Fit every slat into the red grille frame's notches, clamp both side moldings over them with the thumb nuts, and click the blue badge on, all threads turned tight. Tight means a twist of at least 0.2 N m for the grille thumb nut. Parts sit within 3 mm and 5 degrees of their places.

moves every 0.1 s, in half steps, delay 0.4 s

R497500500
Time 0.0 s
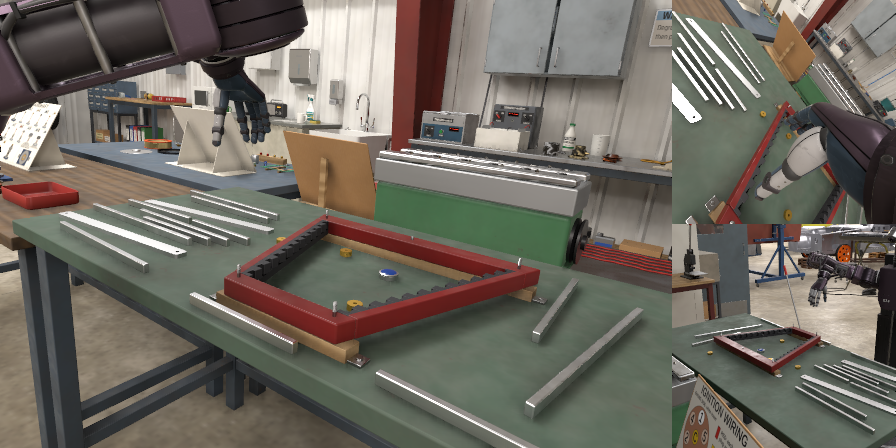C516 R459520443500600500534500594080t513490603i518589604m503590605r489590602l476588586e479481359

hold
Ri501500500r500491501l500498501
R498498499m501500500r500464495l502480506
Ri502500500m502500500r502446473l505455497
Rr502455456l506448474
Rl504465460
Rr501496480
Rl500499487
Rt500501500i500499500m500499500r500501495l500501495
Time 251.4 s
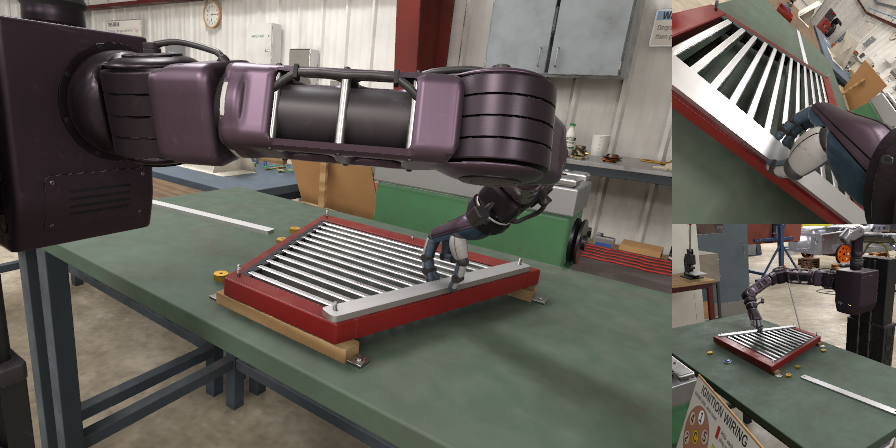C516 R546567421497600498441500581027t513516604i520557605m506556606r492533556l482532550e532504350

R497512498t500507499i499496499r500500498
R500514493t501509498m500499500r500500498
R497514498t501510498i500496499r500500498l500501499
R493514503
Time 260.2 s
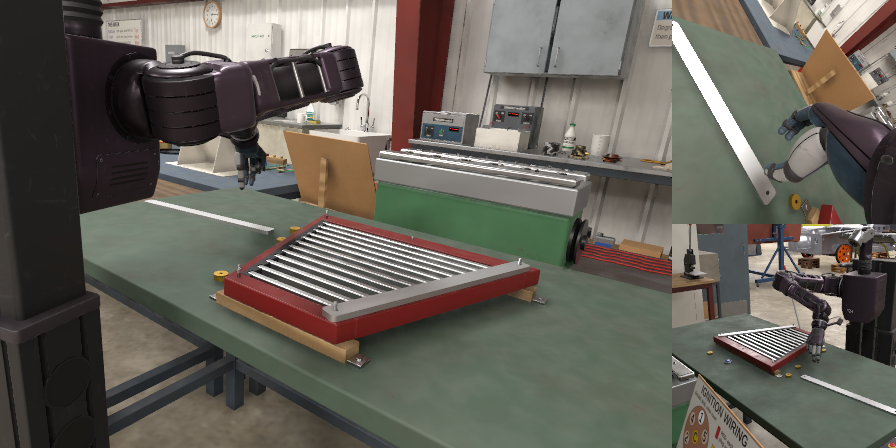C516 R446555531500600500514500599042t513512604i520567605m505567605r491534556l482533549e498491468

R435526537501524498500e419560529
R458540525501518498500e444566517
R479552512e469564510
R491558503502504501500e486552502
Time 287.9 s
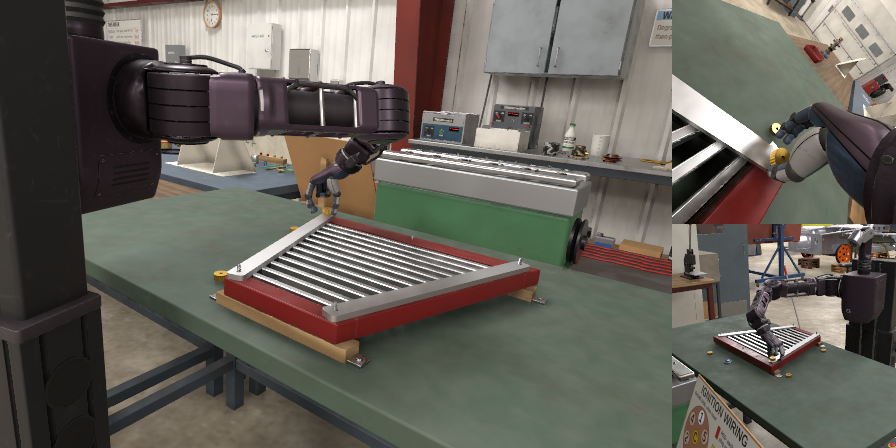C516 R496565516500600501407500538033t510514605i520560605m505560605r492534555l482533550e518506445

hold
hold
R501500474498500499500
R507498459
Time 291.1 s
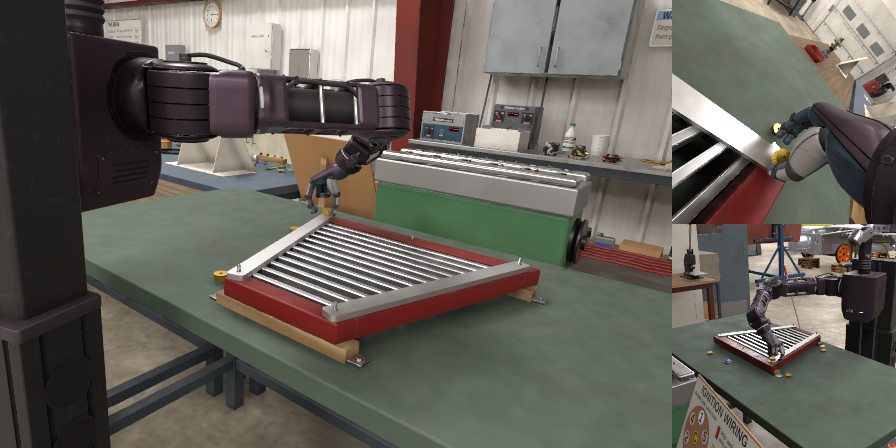C516 R497565514501600500407501537032t510515605i520560605m505560606r492534555l482533550e519505444

R450500480m500499500e516486474
R463496445e532484447
R497498437m500501500
R526498452t512505501
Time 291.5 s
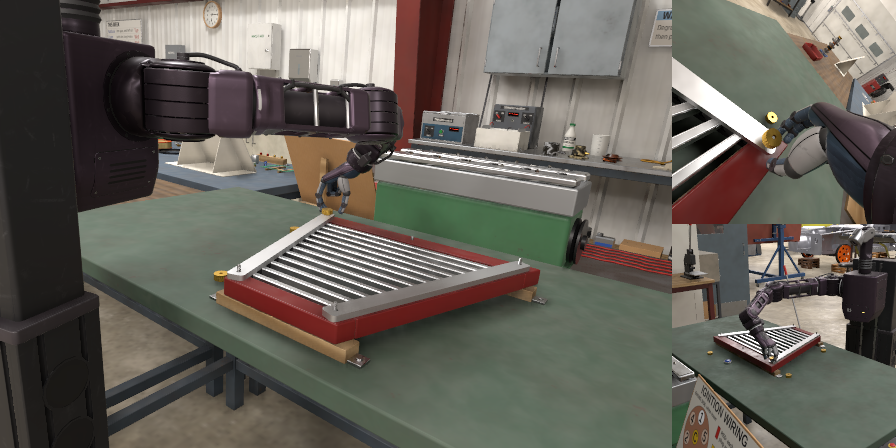C516 R502565521500600499407500537030t513518605i520562606m505561606r492534555l482533550e514507452

R542498513t506504500
R537500565t501501500
R501500569m499495499
R466502535m499494498e486494524
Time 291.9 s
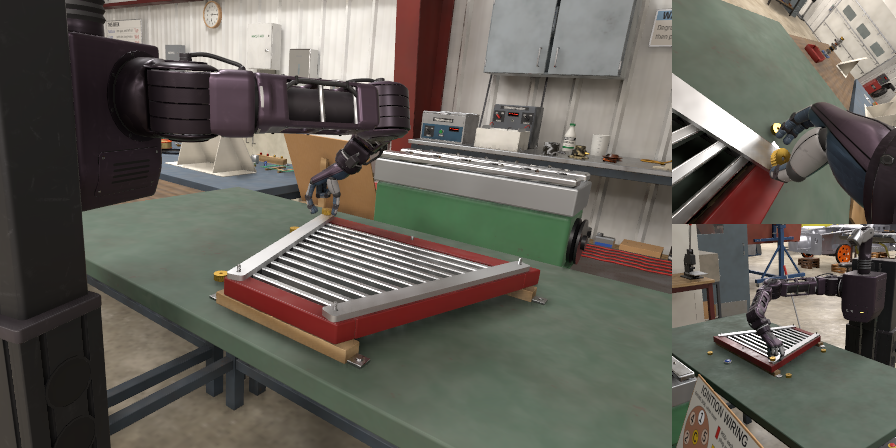C516 R497565514501600500407501537032t509515605i520560605m505560606r492534555l482533550e519505444

R452500481m500498500e514484476
R464496443e531484446
R496494436t501504499m500501500e532490440
R525498457t507507499e519498462
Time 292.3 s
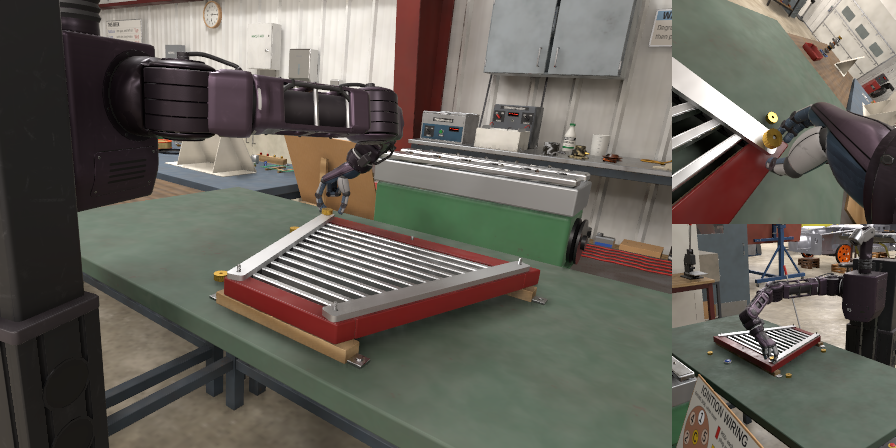C516 R502565521500600499407500537030t514519605i520562606m505561606r492534555l482533550e514508452

R545498516e491508520
R538502568t500501500
R501500569m499495499
R465502532
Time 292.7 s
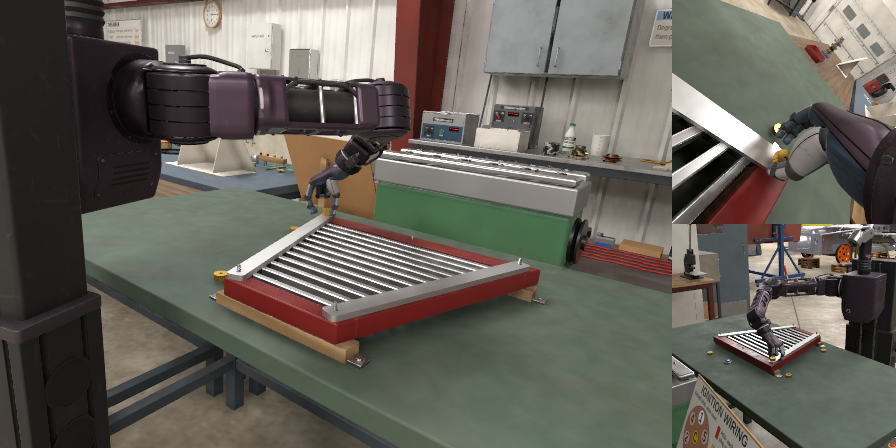C516 R496565514501600500407501537031t511516605i520560605m505560606r492534555l482533550e519505444

R452500478t500499500
R463496445
R497496437
R525498454t510507501
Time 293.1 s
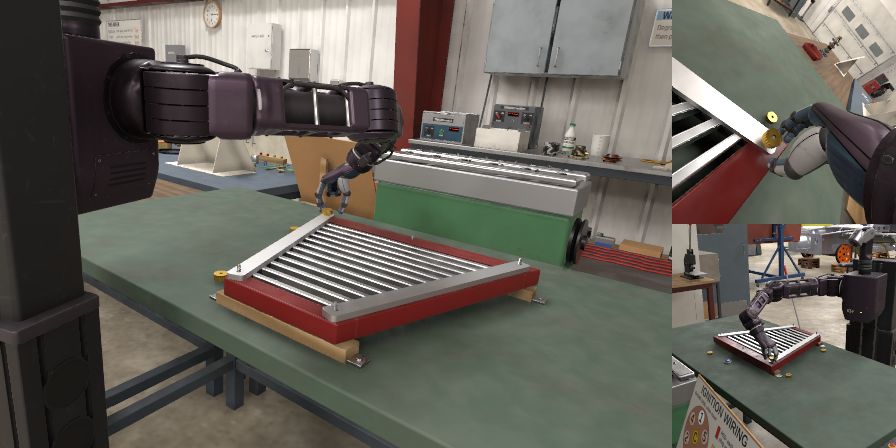C516 R502565521500600499407500537030t513519604i520562606m505561605r492534555l482533550e514507452

R543498515e491502520
R538502568t501501500e459508573
R502500570
R467502533
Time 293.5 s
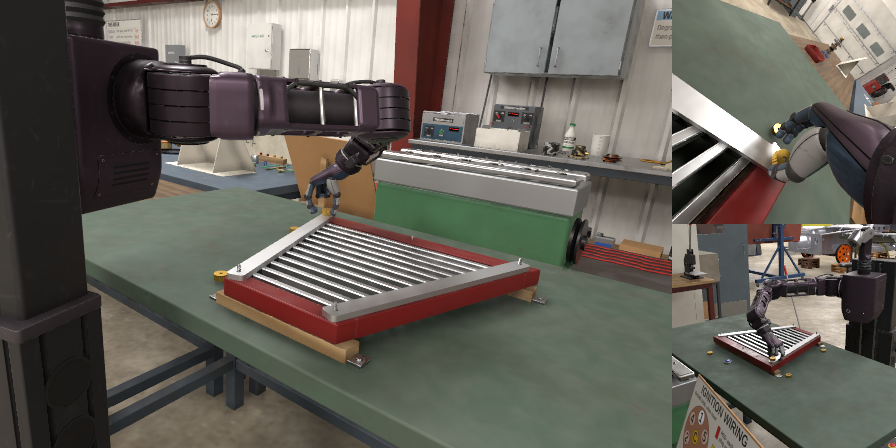C516 R497565514501600500407501537032t510515604i520560605m505560605r492534555l482533550e519505444

R452498478t499500500
R463496445
R496498439t502502500
R524498456t509507500
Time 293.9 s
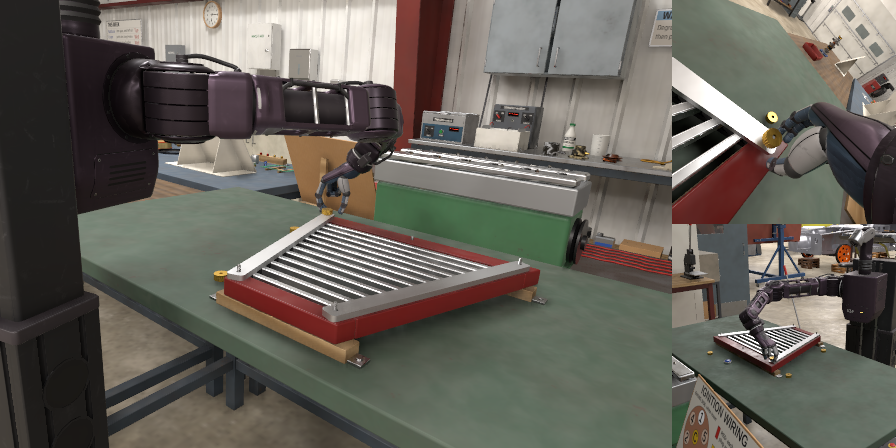C516 R502565521500600499407500537030t513519605i520562606m506561605r492534555l482533550e514507452

R543498515t504504500e491506516
R537500565t501501500e461512570
R502500567e463508567
R467502533e486498524
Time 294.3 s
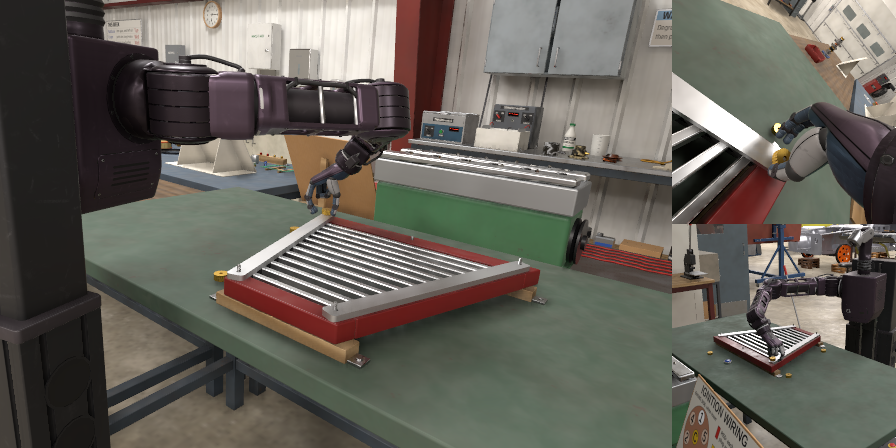C516 R497565514501600500407501537031t510516605i520560605m506560605r492534555l482533550e519505444

R452500481
R462496449
R493496461
R516498491t509506500
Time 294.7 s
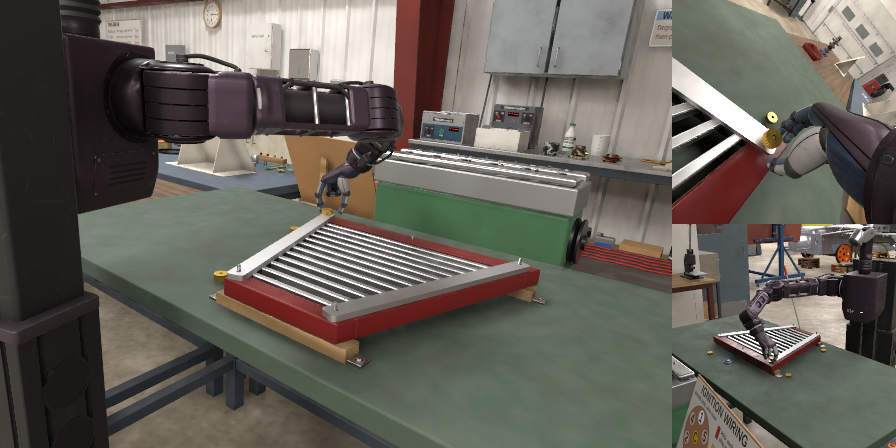C516 R502565521500600499407500537029t513519605i520562606m506561605r492534555l482533550e514507452

R518498510t505506499
Rt501502500
hold
R500498497t499499500
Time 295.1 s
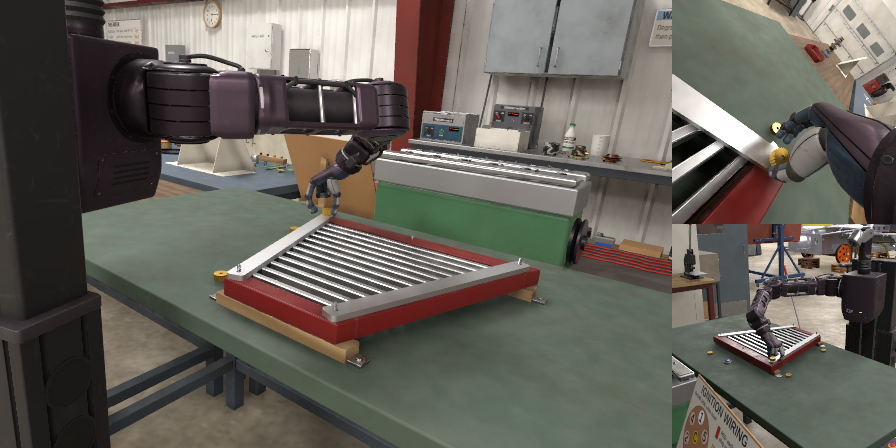C516 R497565516501600500407501537033t509514605i520560605m506560605r492534555l482533550e518505446

hold
hold
hold
Rt500504500i500495500m500496500
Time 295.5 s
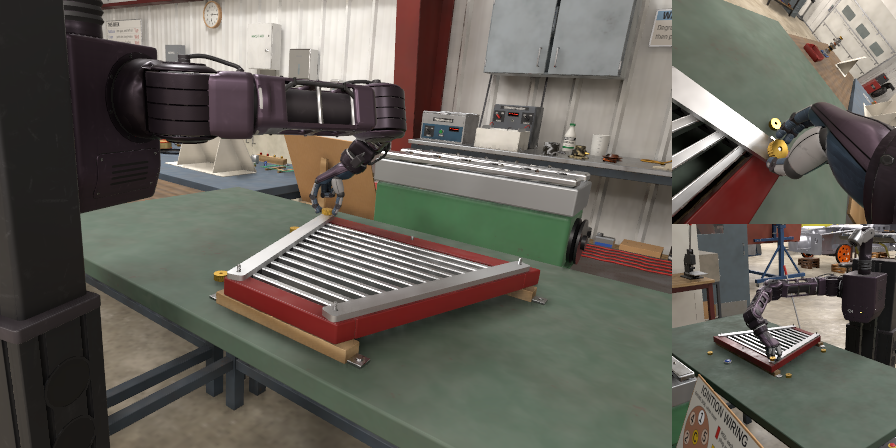C516 R499565517500600500407500537028t513519604i520560605m506560605r492534555l482533550e517506447

hold
Rt500504500i500495500m500496500
Rt500504500i500494500m500496500
Rt500499500i500499500m500496500
Rt500504499i499497499m500499499
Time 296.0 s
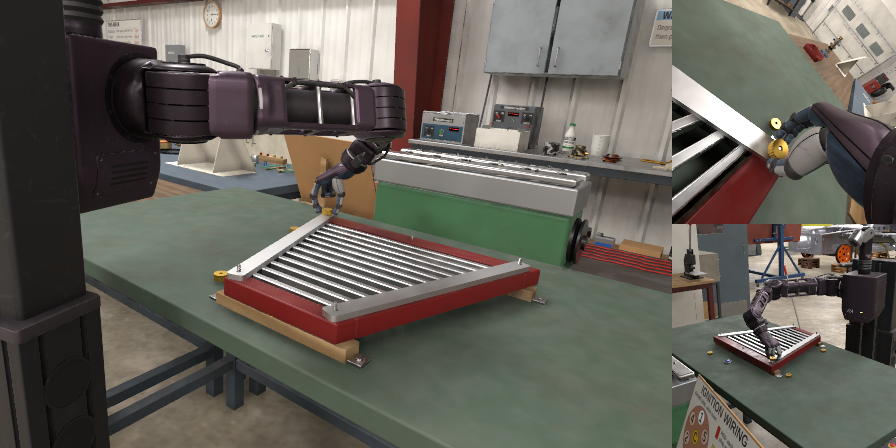C516 R499565517500600500407500538027t513519604i520559605m505559605r492534555l482533550e517506447

Rt501515496i499493497m499494497r500500499l500500498
Rt502525491i498487495m499490495r500500497
Rt503527489i498486495m499488495
Ri498486495m500488495l501500498
Rt503525490m500488495r500500498
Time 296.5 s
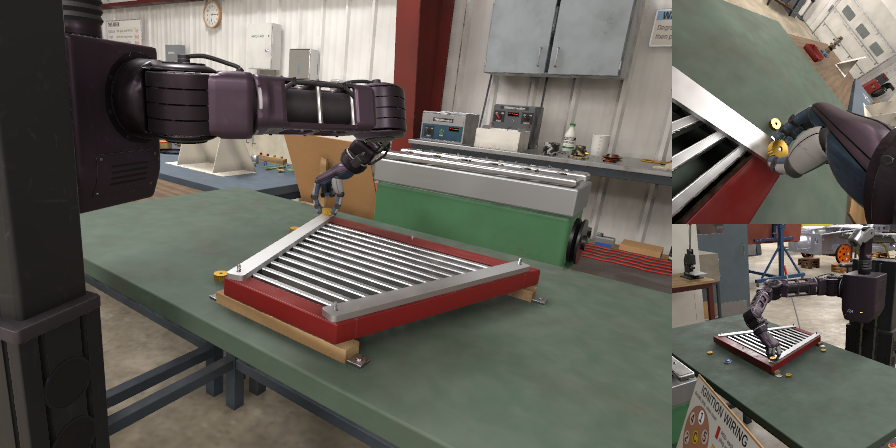C516 R499565517500600500407501537021t513522604i520555606m506555605r492534555l482533550e517506447

Rt501518494i498489497m500492497r500500498l501500498
Rt501517494i497490497r500500498l500500498
Rr500500498l500500498
Rr500500498l500500498
R497498500500502500500
R497498500500514500500
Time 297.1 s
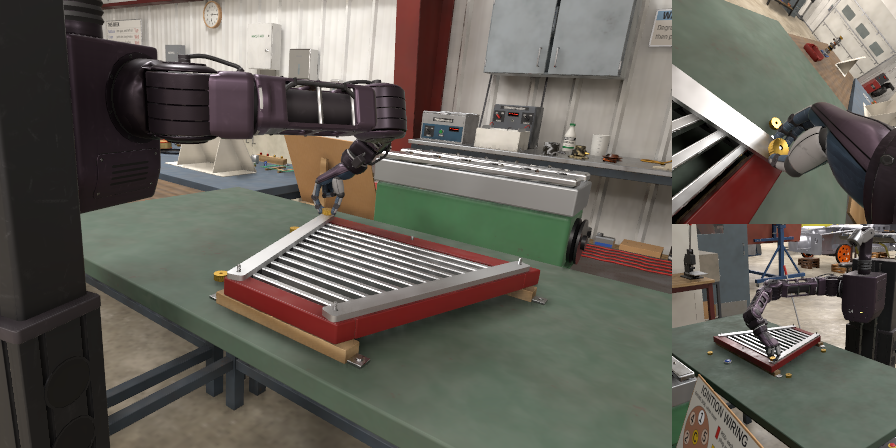C516 R499565517500600500407500538017t513524604i521554605m505554604r492533551l483533546e517506447

R497498500500526500500t502520494i499489497r500501499l500501499
R497498500500532500500t502522492i498487496m500490496
R497498500500530500500t503519494i498490497m500492497r500501499l500501499
R497498500501528498500t504521493i498489496m500491497r500501499l500501499e508482481
R497498500501526498500t506524491i498488495m500490496
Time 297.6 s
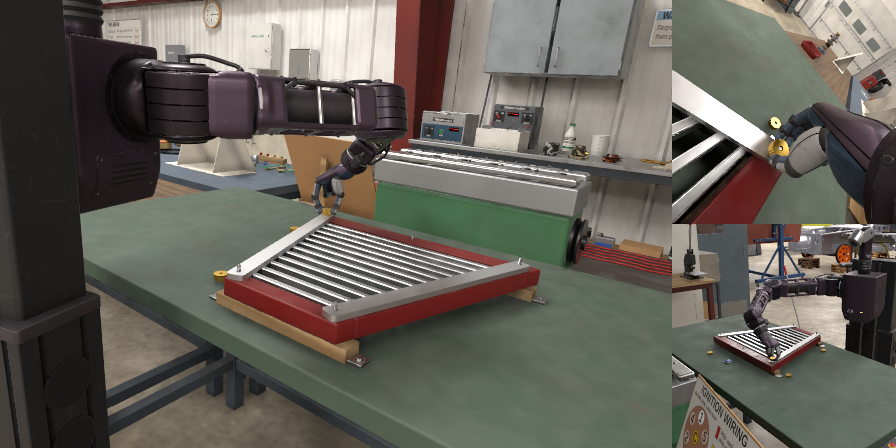C516 R499565517500600499410500543017t512524604i520554605m504554604r492533549l482533544e517506447

R497498500500524500500t507527490i497486495m500489496
R497498500502522501500t508526489m500489495r499501499
R497498500500520500500t510527489
R498498499500520500500
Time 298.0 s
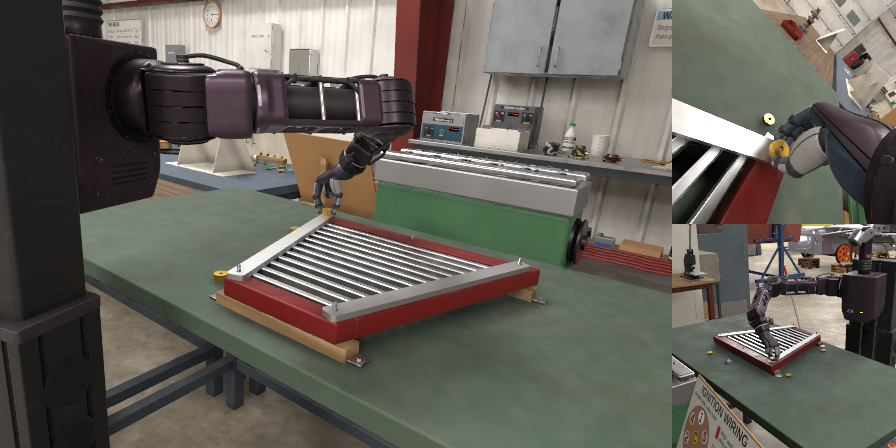C516 R499565517500600499420501561017t509524604i521553605m505554605r492535548l482535543e519503442

R497498500500520500500
R497498500500520500500
R496500499500520500500t512526489r500501500
R496500499500520500500
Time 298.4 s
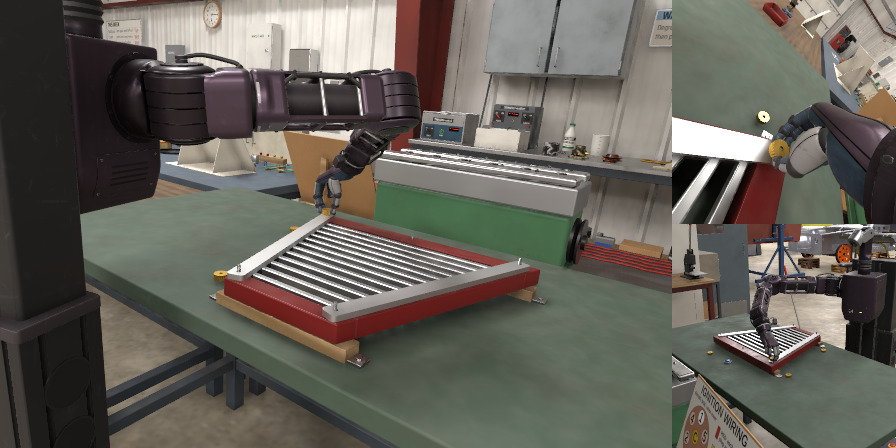C516 R499565517500600499430500572016t508524604i520552605m505553604r491535547l482535543e521501440

R497498498500520497500
R497498498500520497500t513527489
R496498499500516500500
R498498499500510500500
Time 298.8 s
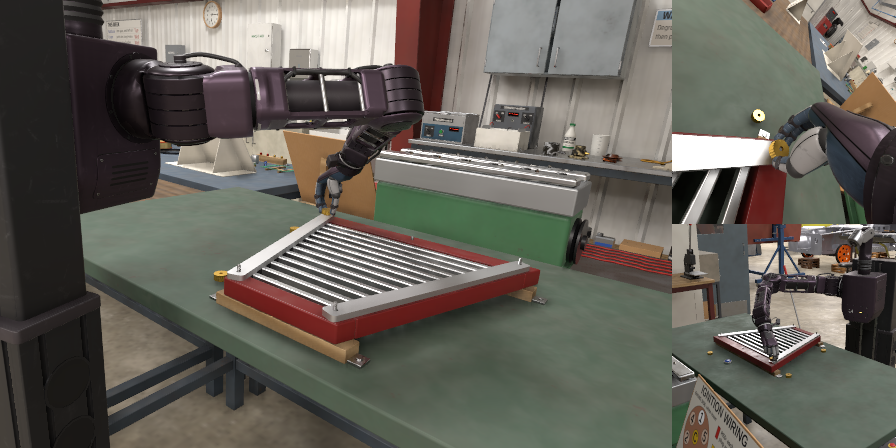C516 R499565517500600500441500581016t508524604i520552605m505553604r491536547l482535543e521499438

R498498499500508500500t515527488i498486494
R496498499500508500500
R496498499500508500500
R496498499500506500500
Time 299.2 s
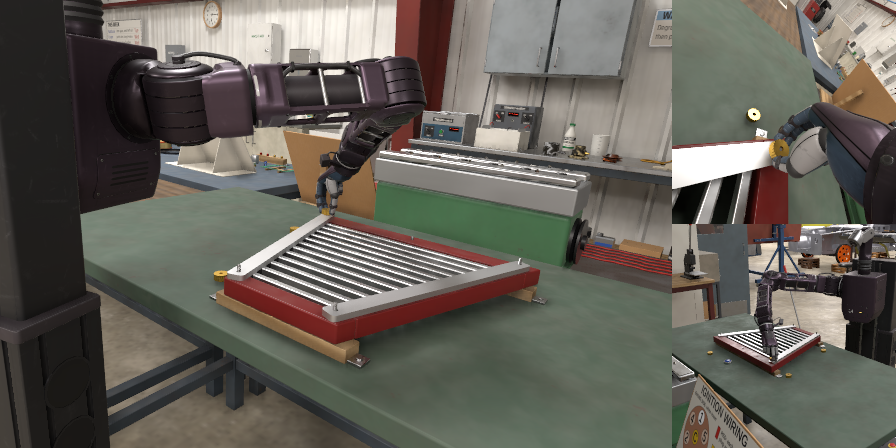C516 R499565517500600500451500587016t508524604i520552605m505554604r491536547l482535543e521497437

R496498499500508500500t516527488e501502498
R496498499500508500500e501502498
R496498499498508499500e500500500
R496498499500508497500
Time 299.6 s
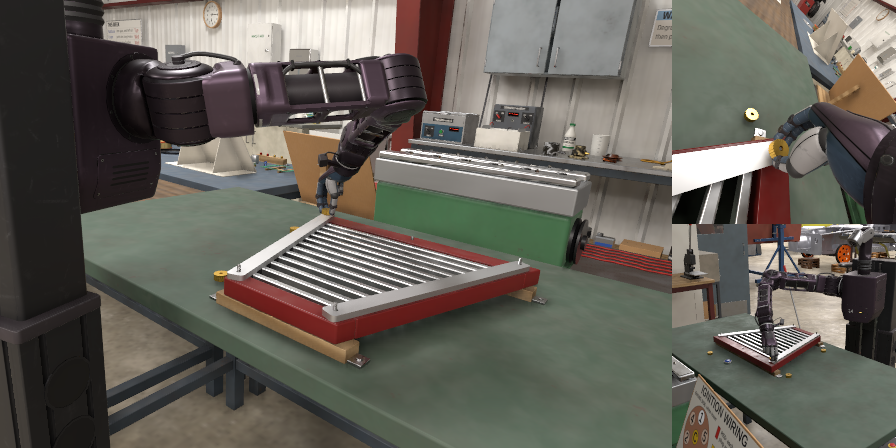C516 R499565517500600500455500589016t508525603i521552605m505554604r491536547l482535543e521496437

R494498498501508498500t517527488i496485494
R494498498500508500500
R496498499500508500500
R496498499500506500500
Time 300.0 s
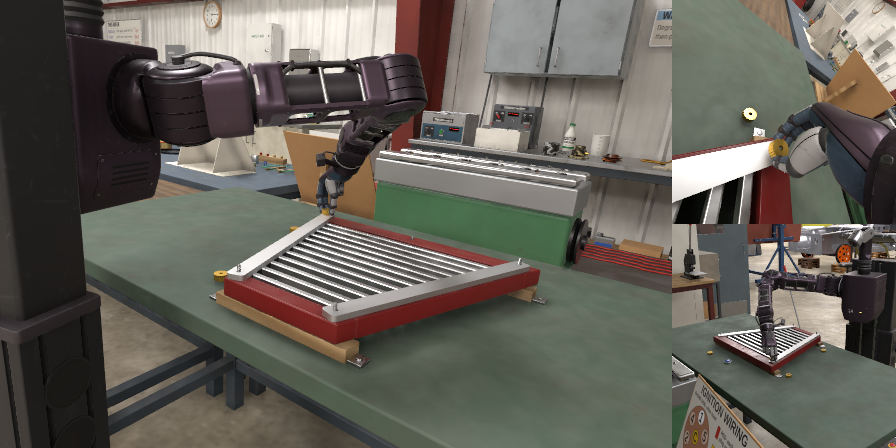C516 R499565517500600499459501591016t508524604i521552605m505553604r491536547l482535543e521496437

R494498498500506500500
R494498498500508500500e501502498
R494498498500508500500
R494498498500508500500
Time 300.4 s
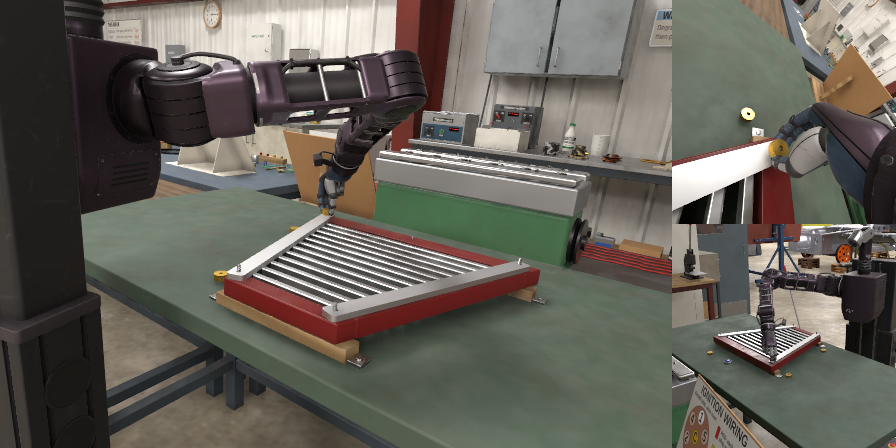C516 R499565517500600500464500593016t509524604i519553605m505553604r491536547l482535543e521494437

R496498499500508500500
R496498499500498500500
hold
hold
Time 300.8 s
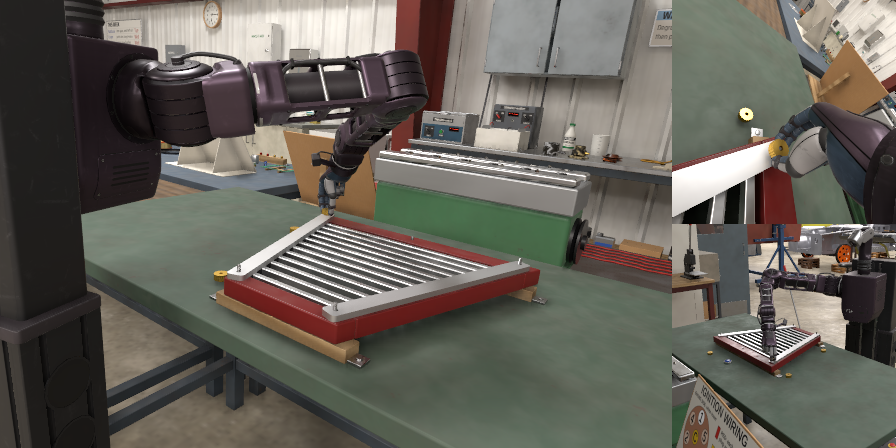C516 R499565517500600500467500595016t509524604i519553605m505553604r491536547l482535543e521494436

hold
hold
R496498499500500500500
hold
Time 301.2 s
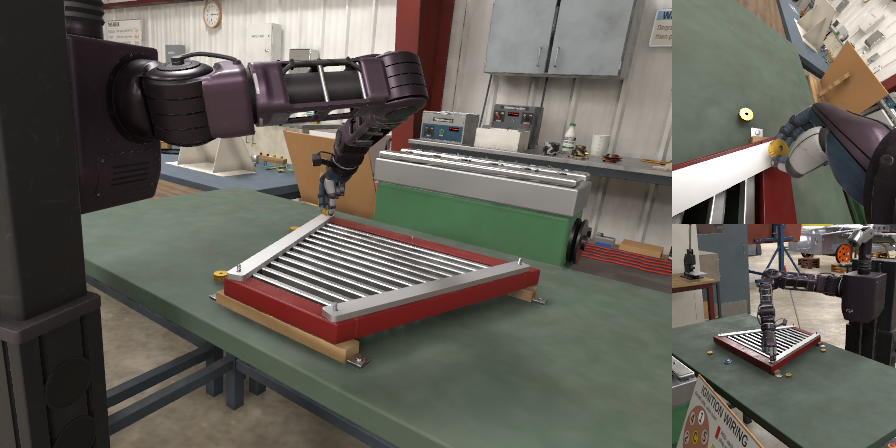C516 R499565517500600500467500594016t510524604i519553605m505553604r491536547l482535543e521495436

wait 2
Rt511519494i499490497m500493498
Rt503505499i500498499m500498499
Rt500498500i500502500m500501500
Rt501497500i499504500m500504500
Rt502493500i499507500m500507500r500500501l500500501
Rt504491500i500509500m500511500r500498503l500499503
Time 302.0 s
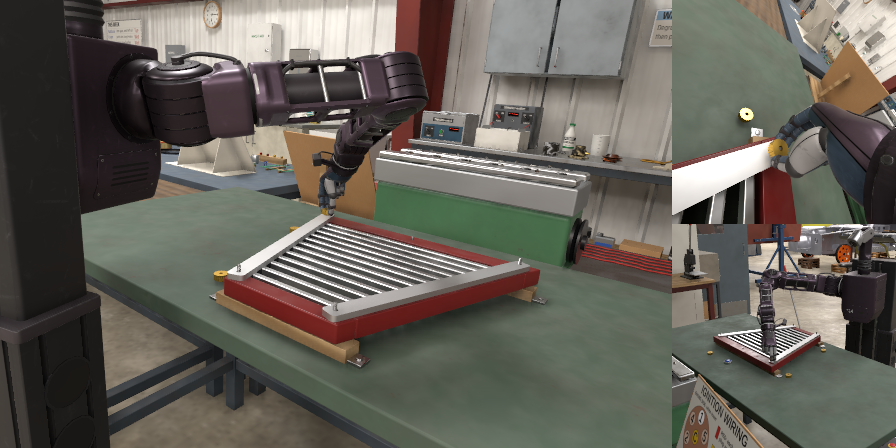C516 R499565517499600500466500594017t510524604i519553605m505553604r491536547l482535543e521495436

Rt504492500i501507500m500507500r500499503l500499502
Rt502497500r500498505l501498504
Rr500499503l500500503
Rr500500502
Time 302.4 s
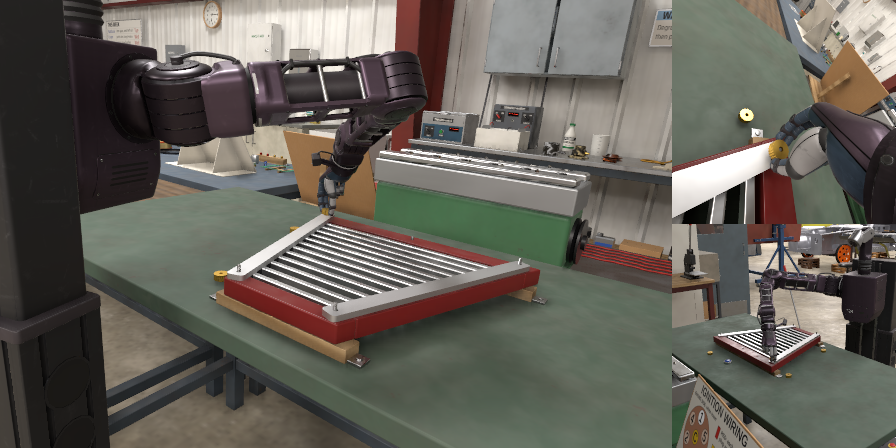C516 R499565517499600500466500594024t509520604i518557605m505557604r491536547l482535543e521495436

Rr500500502l500500502
R498496499t500501500m500500501
R497490498r500499502e504506491
R497478498r500500502l501500501e504504491
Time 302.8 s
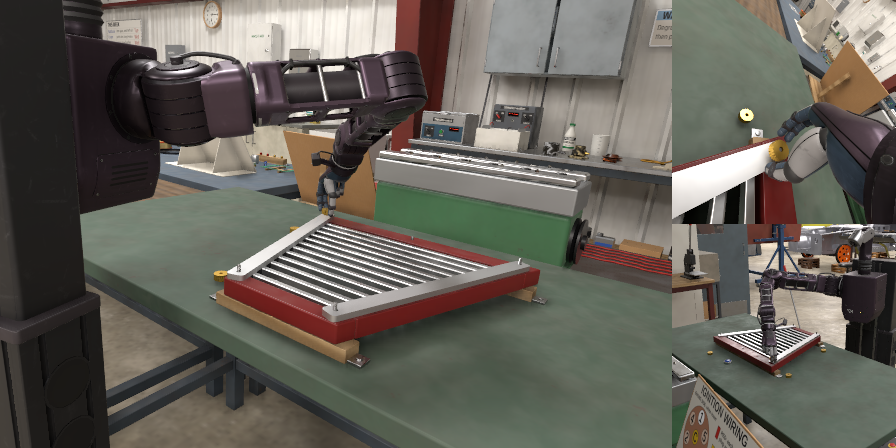C516 R499565517499600500466500594038t513513604i519564605m505564605r491534552l482533547e521495436

R490468500501504498500e502492490
R472454509501508498500
R450452516500514497500
R428472526498522499500e481480538
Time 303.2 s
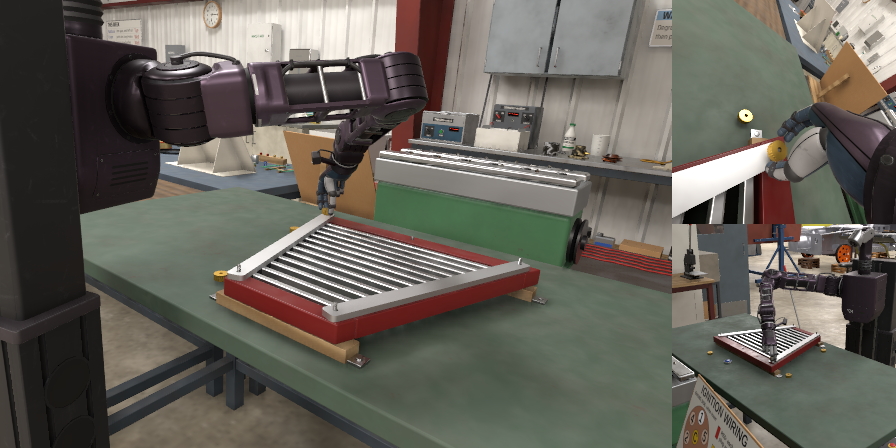C516 R499564517499600500467500594037t513514604i519564605m505564605r491534554l482533549e521495436

R422502528500524500500
R435528523502520501500
R456542514502512501500
R479552505500506500500
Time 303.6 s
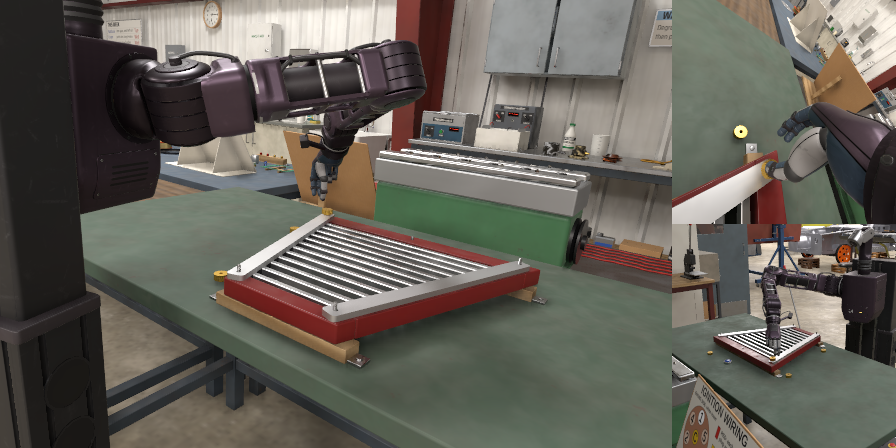C516 R492555519501600500474500596037t513514604i519564605m505564605r491534555l482533550e520491437

R492554501
R496548499
R498536499
R498518499
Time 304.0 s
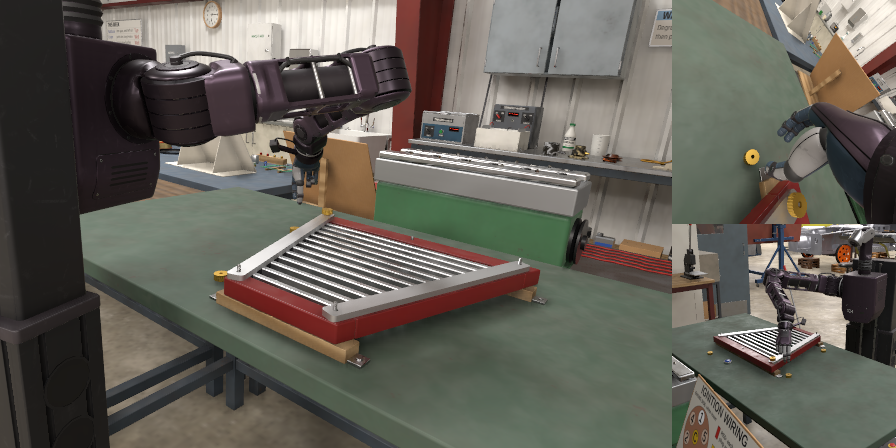C516 R481562524500600500485500599037t513514604i519564605m505564605r491534555l482533550e516492446

hold
hold
hold
hold
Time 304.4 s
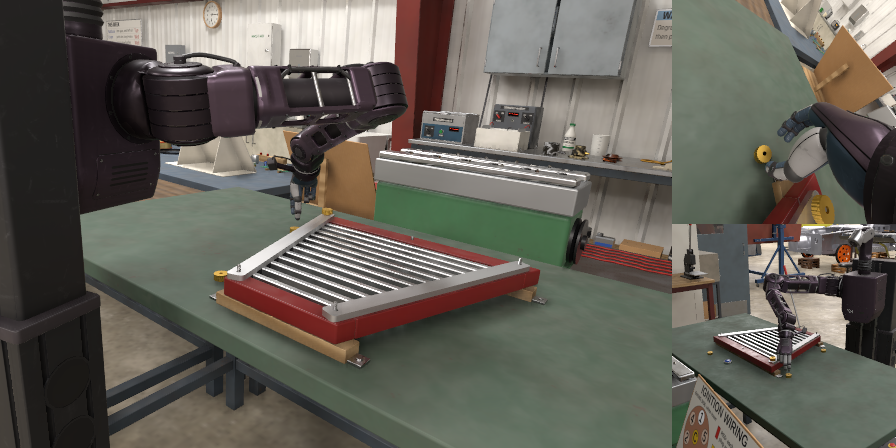C516 R481571524500600500486500599037t513514604i519564605m505564605r491534555l482533550e516498448

R498510499
R496520499
R496528499
R496532499e496518509
R496530499e496518509
R497524500e497514505
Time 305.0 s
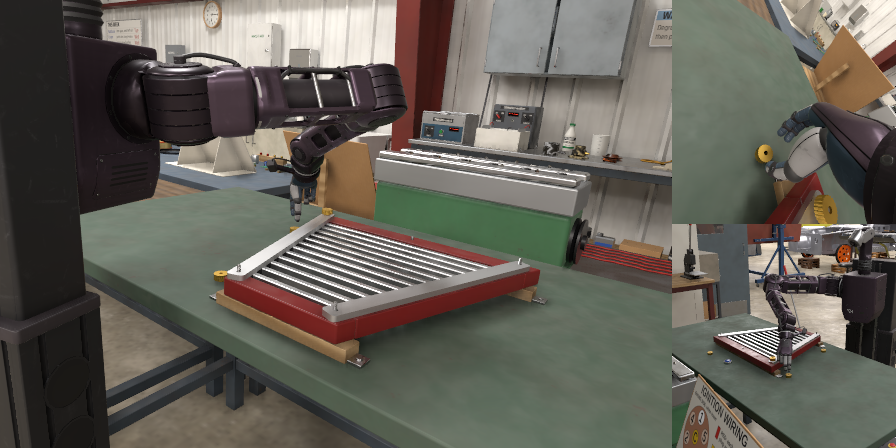C516 R481572524501600500486500599037t513514604i519564605m505564605r491534555l482533550e516499449

R498514499e500508500
hold
hold
hold
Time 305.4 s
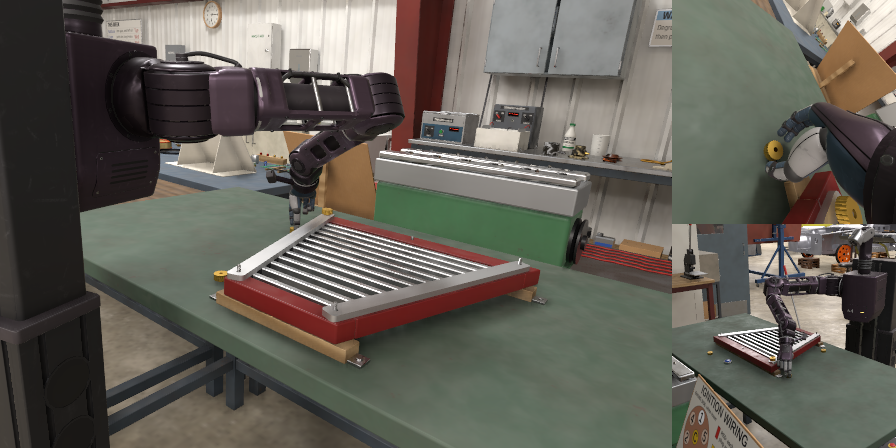C516 R480578524501600500486500599037t513514604i519564605m505564605r491534555l482533550e515503450

hold
Rt500504500i500495500m500495500
hold
Rt500504500m500495499
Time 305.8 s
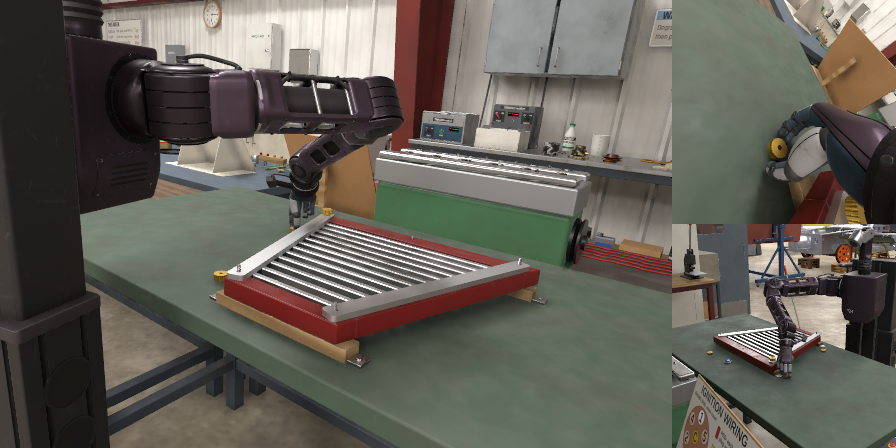C516 R480580524501600500486500599037t513514604i519564605m505564605r491534555l482533550e515504450

Rt500503500i500496500m500494499
Rt500503500i500496500m500495500
Rt500503500i500496500
Rt500503500i500495500m500496500
Rt500504500i500495500m500495500
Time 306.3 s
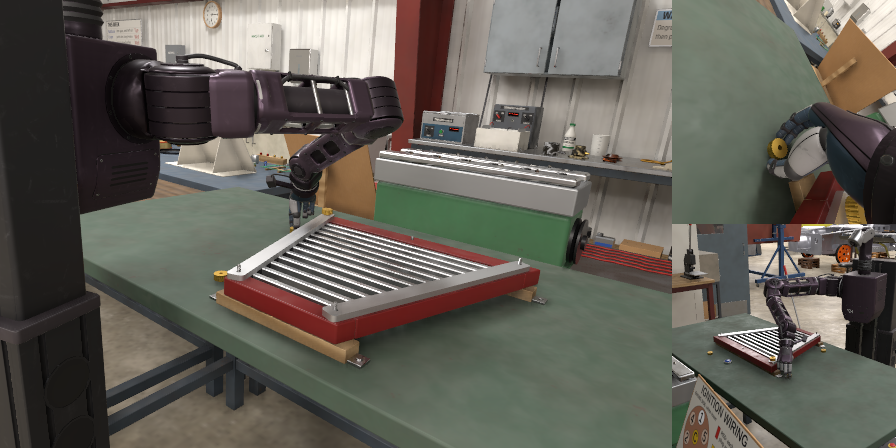C516 R480580524501600500486500599028t513518604i519559605m505559605r491534555l482533550e515504450

Rt500499500i501500500m500499500
Rt500505499i500499499m500499499
Rt501510498i499497499m500497498r500500498l500500498
Rt501513497i499495498m500495498
Rt501511497r500500497
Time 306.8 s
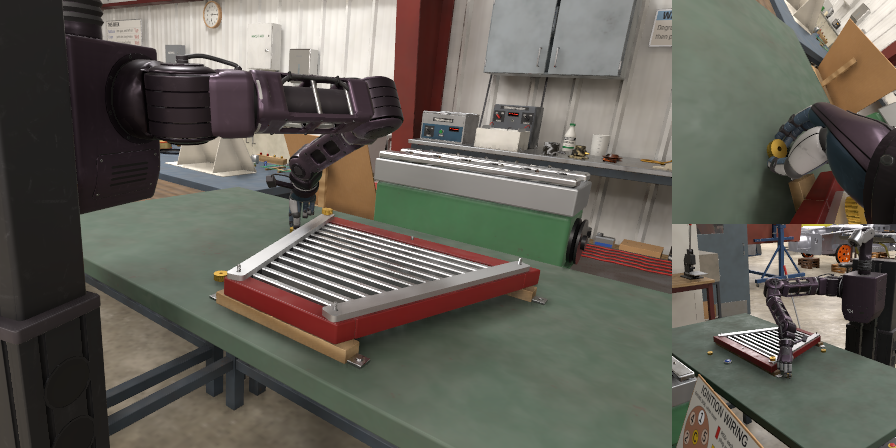C516 R480580524501600500486500599021t513520604i520554606m505553606r491534555l482533550e515504450

R497496500t500511497i499493498m500493498l501500498
R497488500r500500498
R498476499r500500498l501500498
R497456498r500500498l500500498
R497434498
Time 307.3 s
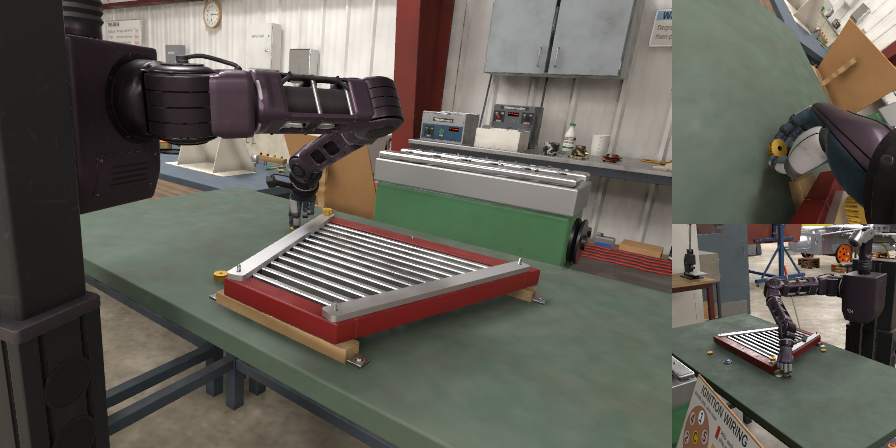C516 R480580524501600500486500599019t513522604i520554605m505554605r491534553l482533548e515504450

R498418499i500495499r500500498l500500498
R498412499e500448486
R498424499499500502500e499454487
R496446499r500501498l500501499e499464487
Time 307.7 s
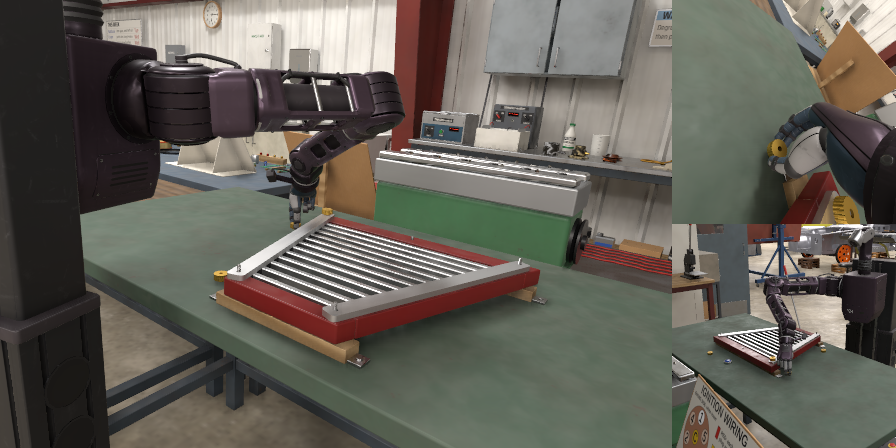C516 R480575524501600500486500599019t513522604i520553605m506553605r492534551l483533546e515501450

R497468500
R497486500500500500500
hold
hold
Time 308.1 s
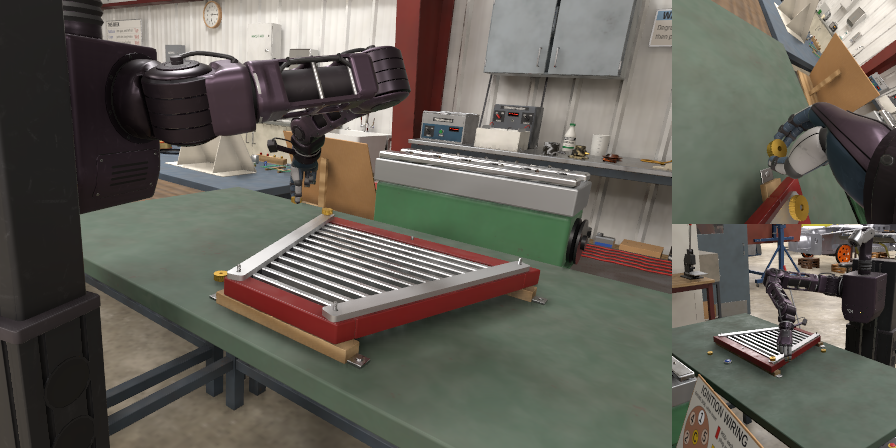C516 R481559524500600500486500599019t513522604i520553605m506553605r492534549l482533544e516491446

hold
B499500497
B494502490
B487504478
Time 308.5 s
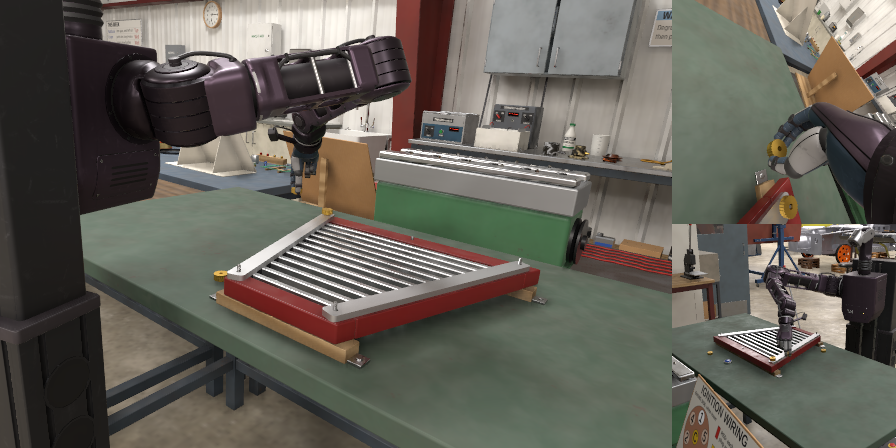C516 R480555524500600500486500599019t513522604i520553605m506553605r492535548l482534543e516489446

B480506466
B475508455
Rt502512497r500501499l500501499 B469510446
B464511437
B461513431
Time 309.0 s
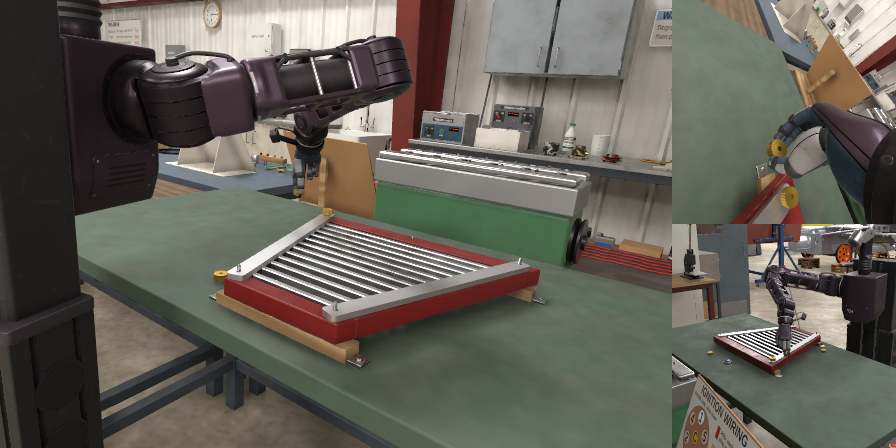C516 R483555520499600499489501599019t513522604i520553605m506553605r492535548l482534543e515489440

R497498498 B458515424
B455516420
B455515420
B454515419
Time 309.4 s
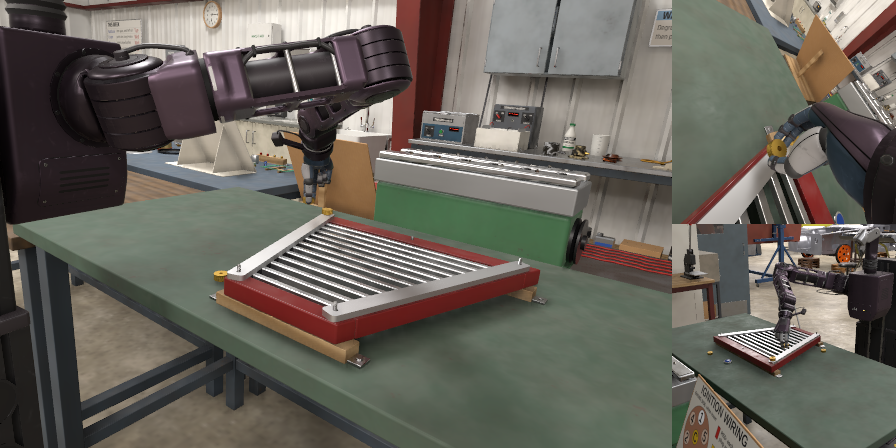C516 R490555497500600500504500600019t513522604i521553605m506553605r492535547l482535543e510489414

B456515421
B458515425
B461514430
B465512437
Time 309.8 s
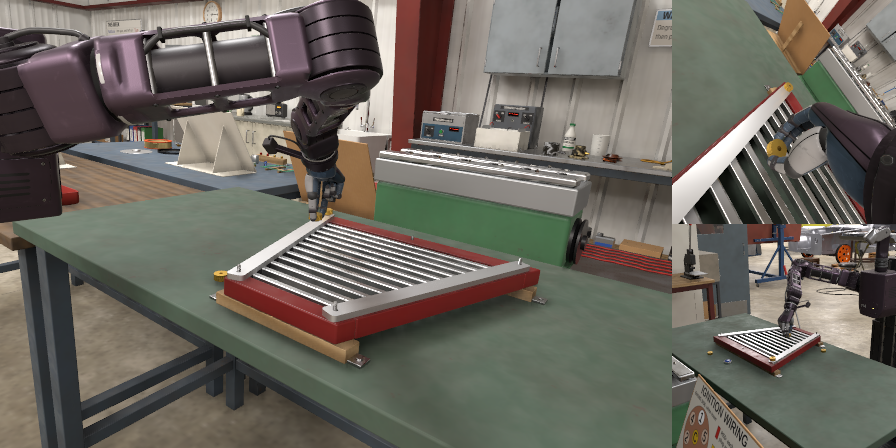C516 R494555461500600500527500596019t514522604i521553605m506553605r492535547l482535542e495489375

B470510446
B475508456
Rt500511497r499501500 B480505466
B487503477
